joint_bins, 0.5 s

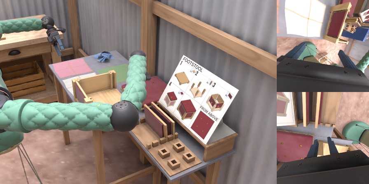R joints 100 45 -96 103 97 -89 127, 777 -185 202, 0 1 -100, -93 -37 0, 31. L joints 85 94 -76 124 -54 70 -151, 550 437 251, 13 -64 -76, -1 -77 64, 110. Torso joints 592. Base. Camera 70 -1431 1103, 42 74 -53, 87 -49 1

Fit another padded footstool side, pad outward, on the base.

128 150 125 113 125 126 155 71 128 128 128 128 128 128 128 255 128 128 128 128
